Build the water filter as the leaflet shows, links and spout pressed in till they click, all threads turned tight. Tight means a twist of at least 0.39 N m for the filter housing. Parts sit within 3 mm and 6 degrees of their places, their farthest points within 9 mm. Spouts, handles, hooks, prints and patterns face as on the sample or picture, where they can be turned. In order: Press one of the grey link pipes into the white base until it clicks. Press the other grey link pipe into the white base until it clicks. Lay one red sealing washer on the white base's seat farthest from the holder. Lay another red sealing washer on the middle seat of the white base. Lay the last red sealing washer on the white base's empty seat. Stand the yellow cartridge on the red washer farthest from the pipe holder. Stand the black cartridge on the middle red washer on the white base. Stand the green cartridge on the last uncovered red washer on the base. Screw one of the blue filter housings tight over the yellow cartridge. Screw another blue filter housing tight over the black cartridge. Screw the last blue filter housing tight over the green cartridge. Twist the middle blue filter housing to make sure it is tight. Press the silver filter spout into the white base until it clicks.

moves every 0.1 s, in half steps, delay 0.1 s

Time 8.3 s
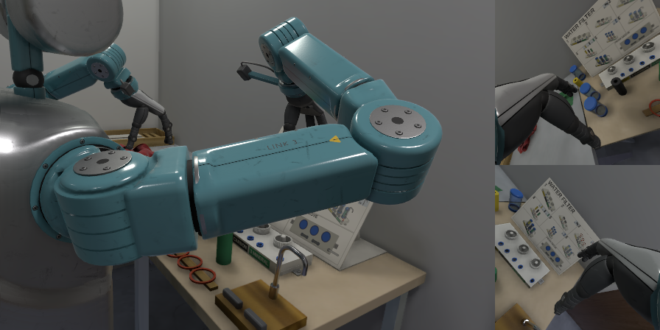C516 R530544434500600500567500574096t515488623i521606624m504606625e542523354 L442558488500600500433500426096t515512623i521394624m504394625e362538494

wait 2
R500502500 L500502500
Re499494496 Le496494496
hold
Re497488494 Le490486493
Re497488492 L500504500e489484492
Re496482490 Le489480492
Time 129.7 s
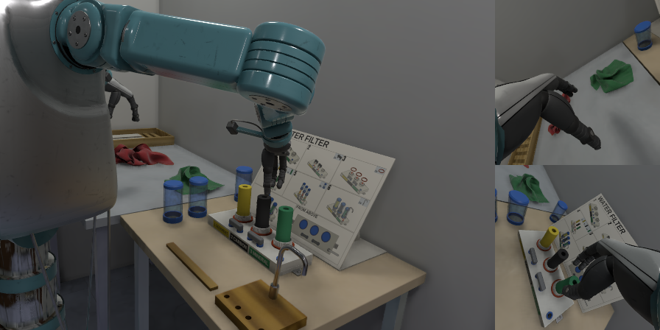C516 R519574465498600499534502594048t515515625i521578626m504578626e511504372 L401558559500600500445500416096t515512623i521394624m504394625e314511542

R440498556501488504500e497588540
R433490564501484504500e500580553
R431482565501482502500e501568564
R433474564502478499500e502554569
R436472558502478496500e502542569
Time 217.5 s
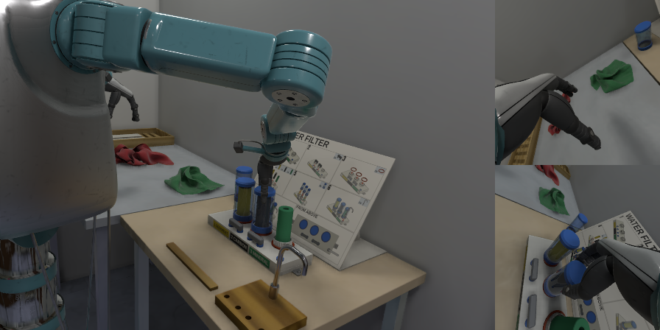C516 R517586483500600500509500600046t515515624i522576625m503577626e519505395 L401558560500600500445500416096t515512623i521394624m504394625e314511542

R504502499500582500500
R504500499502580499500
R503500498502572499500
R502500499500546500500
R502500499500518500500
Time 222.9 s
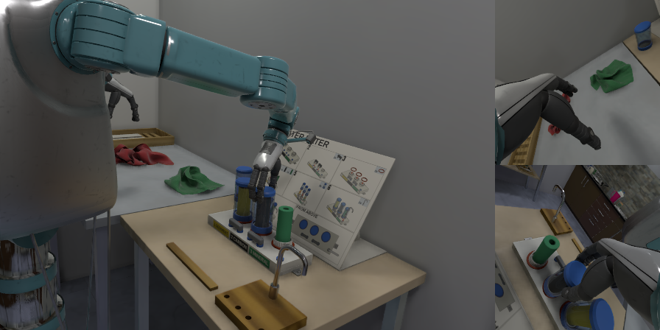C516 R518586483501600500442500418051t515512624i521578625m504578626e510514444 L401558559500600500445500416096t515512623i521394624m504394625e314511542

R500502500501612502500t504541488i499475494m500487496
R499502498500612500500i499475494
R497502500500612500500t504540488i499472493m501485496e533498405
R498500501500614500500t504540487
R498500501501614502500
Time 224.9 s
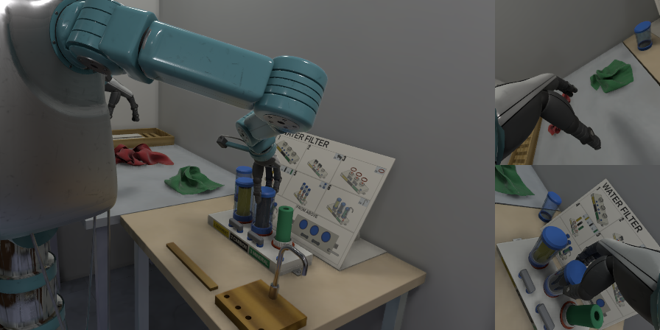C516 R517587483500600500554500584046t514516624i522577625m504577625e518514394 L401558559500600500445500416096t515512623i521394624m504394625e314511542

hold
hold
hold
R501500502500534500500
R503500500500564500500
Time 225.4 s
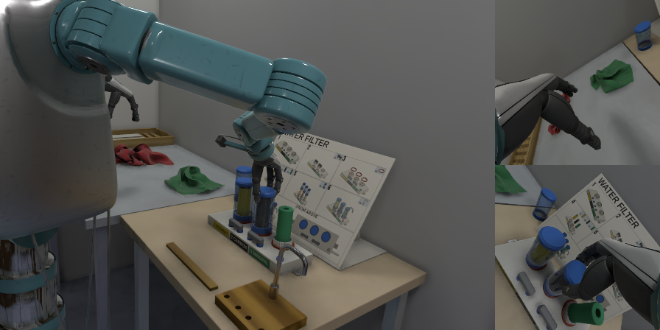C516 R518587483500600500559500581046t515515624i522577625m504577625e518514395 L401558559500600500445500416096t515512623i521394624m504394625e314511542

R501500502502550499500
R501500502
hold
hold
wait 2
R503500500500536500500
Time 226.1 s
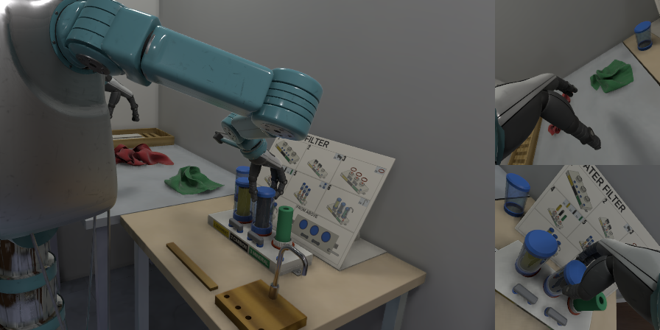C516 R518587483500600500579500561046t515515624i522577625m504577625e517518400 L401558559500600500445500416096t515512623i521394624m504394625e314511542

R503500500500566500500
R501500502499550498500
Rt506541487
hold
hold
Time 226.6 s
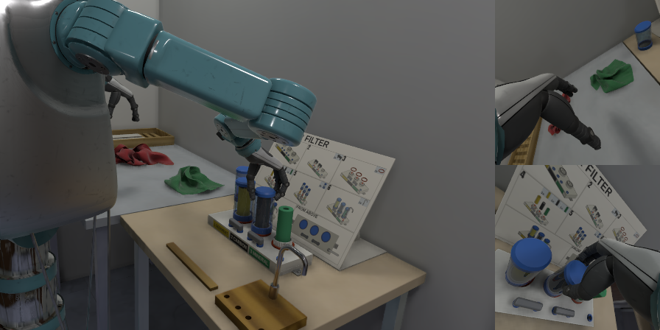C516 R518587483500600500594500534046t515515624i522577625m504577625e517522407 L401558560500600500445500416096t515512623i521394624m504394625e314511542

hold
hold
R503500500500536500500e496510531
R503500500500566500500
R501500502500550497500
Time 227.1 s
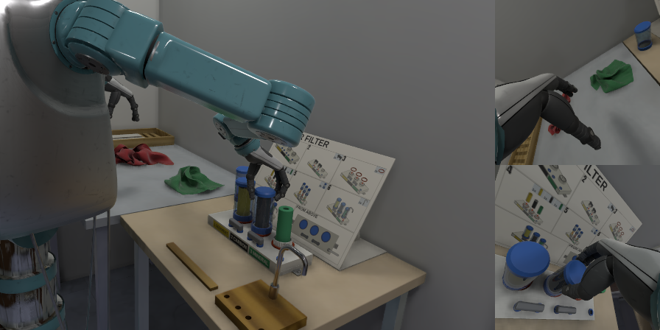C516 R518587483500600500598500518046t516515624i522577625m504577625e516523409 L401558559500600500445500416096t515512623i521394624m504394625e314511542

R500500500500520497500
R502500499
hold
hold
hold
R503500500500536500500
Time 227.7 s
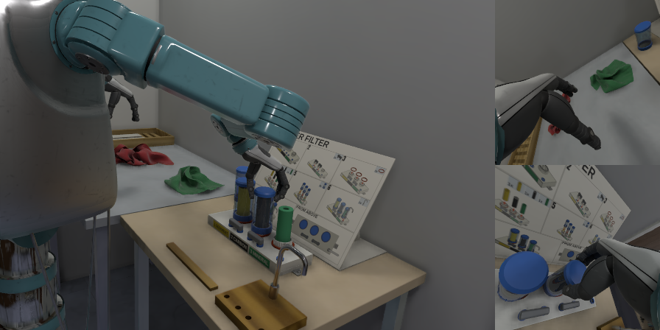C516 R518587483500600500600500503046t515515624i522577625m504577625e515526414 L401558560500600500445500416096t515512623i521394624m504394625e314511542

R503500500500566500500
R502500499499552498500
Re496502518
R502500499t509541486
hold
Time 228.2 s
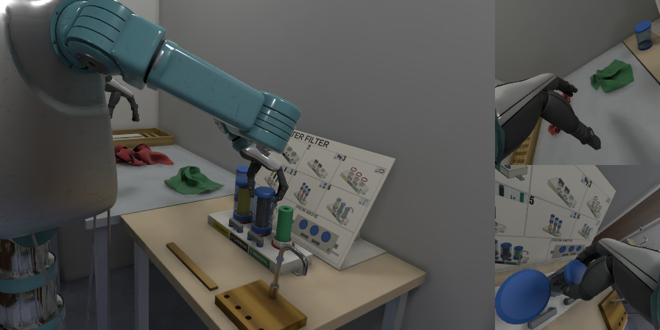C516 R518587483500600500596500472046t514515624i522577625m504577625e513529421 L401558560500600500445500416096t515512623i521394624m504394625e314511542

hold
hold
R502500499500536500500
R502500499500566500500e485506546
R502500499500552500500
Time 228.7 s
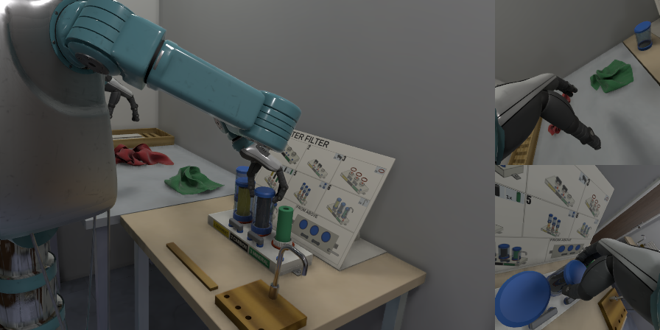C516 R518587483500600500593500463046t516515624i522577625m504577625e512529423 L401558559500600500445500416096t515512623i521394624m504394625e314511542

hold
hold
R500500500499502498500
hold
hold
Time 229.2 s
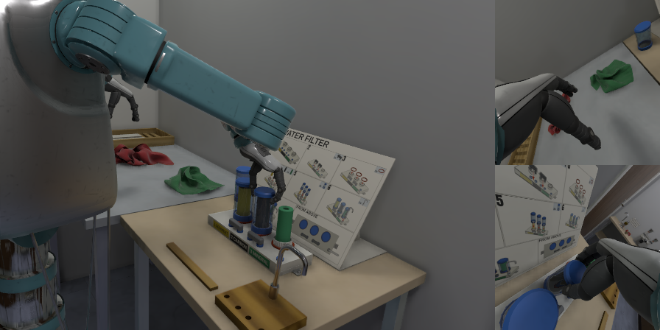C516 R518587483500600500583500444046t515515624i522577625m504577625e511530427 L401558560500600500445500416096t515512623i521394624m504394625e314511542

hold
hold
R502500499500536500500e501480527
R502500499500566500500e501466547
R502500499500552500500
hold
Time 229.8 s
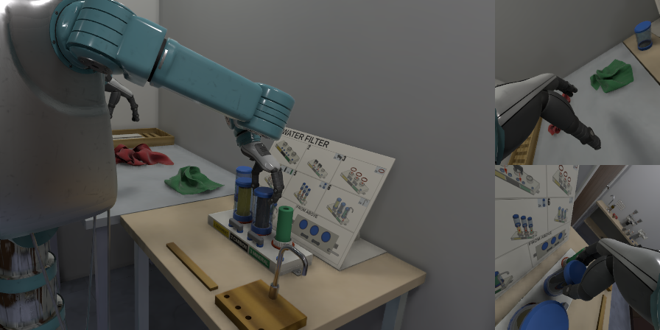C516 R518587483500600500564500423046t514515624i523577625m504577625e511526432 L401559560500600500445500416096t515512623i521394624m504394625e314511542

hold
hold
hold
Rt510541486i497473492
R502500499500518500500e498490514
R502500499500550500500e495482529
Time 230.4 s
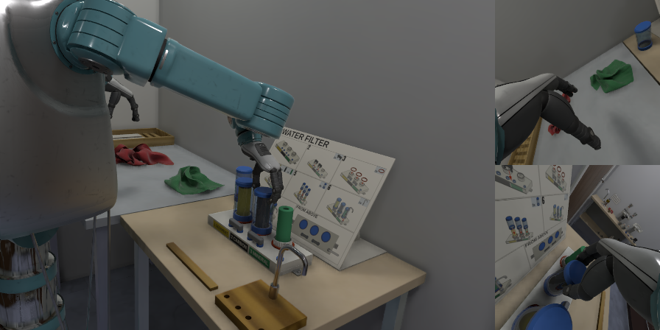C516 R518587483500600501561500420046t515515624i522577625m504577625e511525433 L401558560500600500445500416096t515512623i521394624m504394625e314511542

R500500500500562500500e493484530
R500500500500538500500
R496500498498514501500t515542486
R496500498
Rt518542486
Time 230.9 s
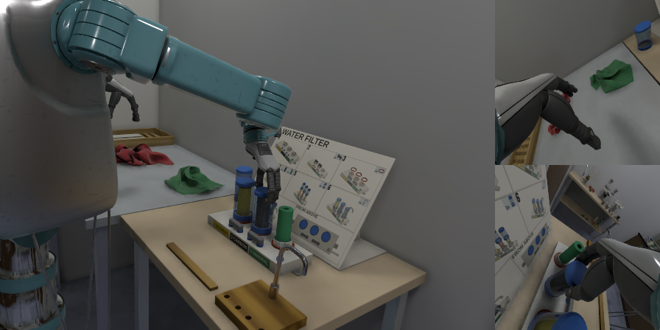C516 R519587483501600500535500406046t509515624i522576625m505578625e510523438 L402558560500600500445500416096t515512623i521394624m504394625e314511542

hold
Rt519542486
hold
Rt520542485
Rt515533492i498480495m499489498
Rt506511499i499493499m500496499
Rt500499500i500501500m500501500
Rt500499500m500501500
Rt501499500i499502500m500502500
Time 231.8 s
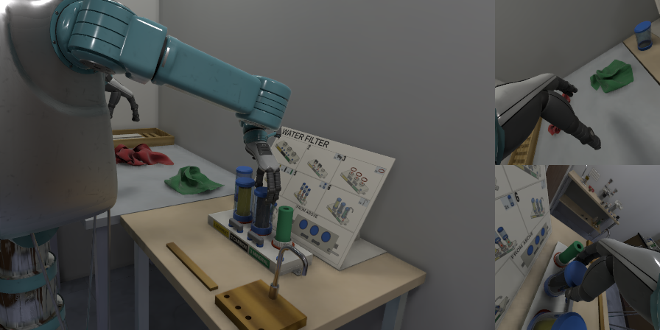C516 R518587483500600500534500406050t508513624i524577625m505579625e510523438 L402558560500600500445500416096t515512623i521394624m504394625e314511542

Rt501499500i499502500m500503500
Rt502495500i499505500m500506500
R500500500t504492500i499510500m500508500
Rt504495500i499507500m499505500
Rt504499500i499502500m499501500
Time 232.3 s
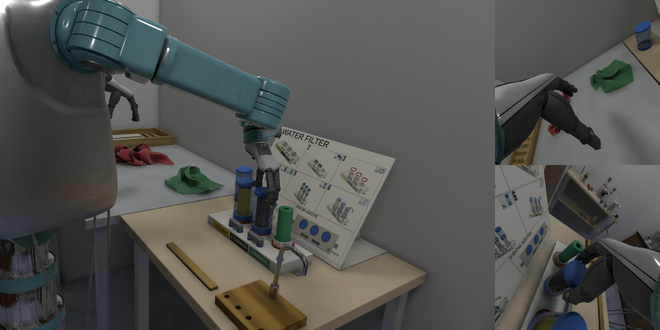C516 R518587483500600500533500406064t512507624i522586625m505586625e510523438 L401558560500600500445500416096t515512623i521394624m504394625e314511542

R500500500500498500500
R500500500500488500500t502502501
R500500500500472500500i500499500m500499500
R501500502500438500500
R501500502500406500500t500501500
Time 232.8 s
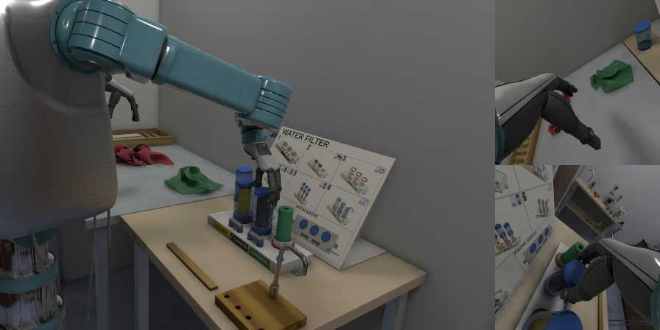C516 R518587483500600500547500412062t515508625i521585625m504586626e510522437 L401558560500600500445500416096t515512623i521394624m504394625e314511542

R500500500500390500500e528470448
R500500500500388500500
R498500501500388500500
R498500501500386500500e524468419
R498500501500386500500
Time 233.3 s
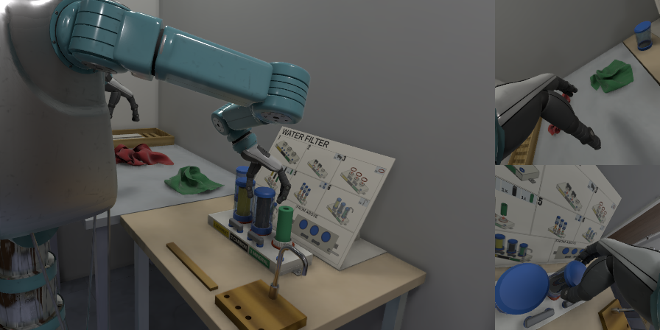C516 R518587483500600500600500494061t515509625i521585625m504585626e517516423 L401558560500600500445500416096t515512623i521394624m504394625e314511542

R498500501500390500500
R499500498500406500500
R500498500501428502500
R503498500501460502500e501482472
R503500500
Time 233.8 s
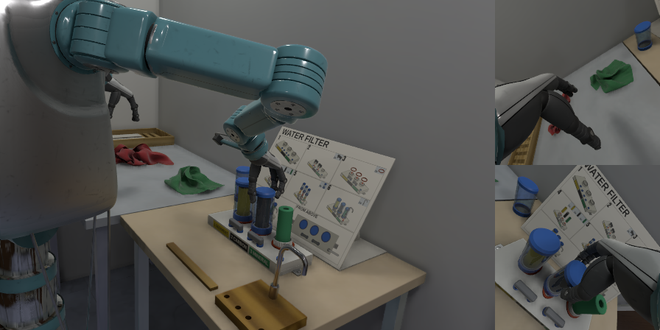C516 R518587483501600500571500570061t515509625i521585625m504585626e520509402 L401558559500600500445500416096t515512623i521394624m504394625e314511542

R501500502500498500500
R500502500
hold
R502500499t500502500i500497500m500497500
Rt500504500i500495500m500495500
R502500499t500504500i500495500m500495500
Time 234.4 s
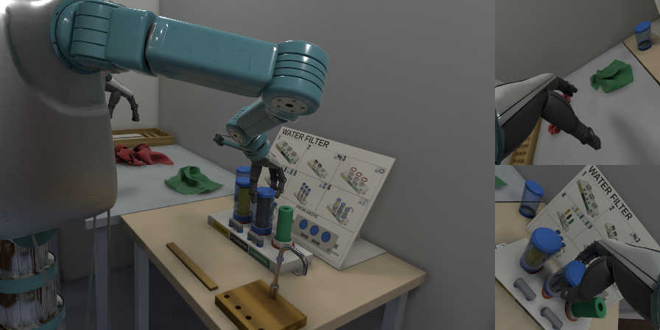C516 R518587484501600500569499572061t515509625i521585625m504585626e520508402 L401558560500600500445500416096t515512623i521394624m504394625e314511542

Rt500504500i500495500m500495500
R500502500498502501500t500499500i500495500m500495500
R500500500498514501500i500495500m500495500
R500500500500526500500i499500500m500494500
R499502498500534500500t500506499i500496499m500498499
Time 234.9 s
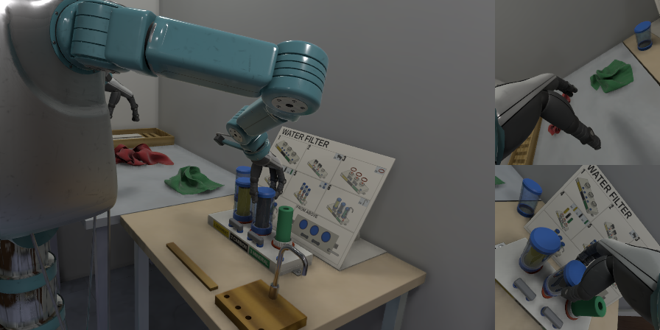C516 R518587483500600500572500569052t515511625i521578625m504577626e520508402 L401558560500600500445500416096t515512623i521394624m504394625e314511542

R499502498500534500500t501523497i499486498m500493498
R500500497500524500500t503536492i499477495m500487496
Rt505539489i499474493m500484495
Rt506540488i499473492m500482495
hold
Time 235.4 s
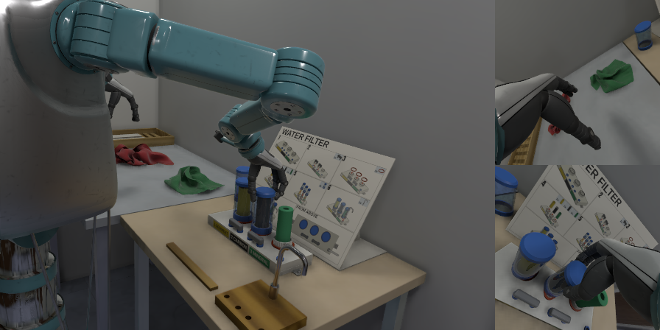C516 R518587484500600500586500552047t513514624i522576625m504577625e520510407 L401558560500600500445500416096t515512623i521394624m504394625e314511542

R502500499500506500500i498473492
R503500498500536500500t507540488
R502500496500562500500
R502500496497550500500
Rt516540488m500481494
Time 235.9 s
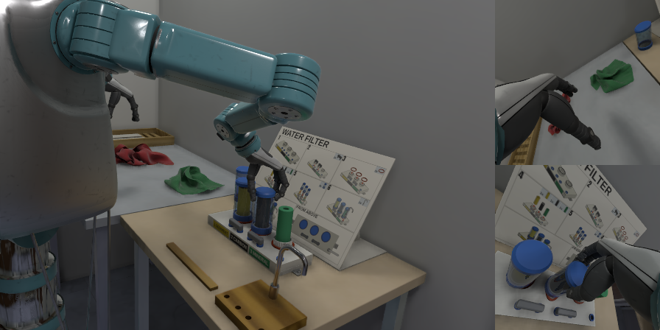C516 R518587484500600501596500528045t504515623i524574625m505577626e519512412 L401559560500600500445500416096t515512623i521394624m504394625e314511542

Rt521540488
R503500490500506500500
Rt523541487
hold
R504500492498504501500t525541487i495474492
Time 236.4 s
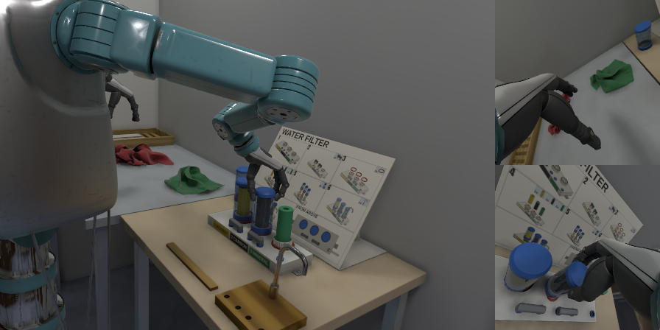C516 R518587484500600501597500526045t504515623i525573625m505577626e519513413 L401558560500600500445500416096t515512623i521394624m504394625e314511542

R504500492498490501500e503488490
R502500493498478501500t526542486
R502500493498484501500
hold
Rt520542485m500483494
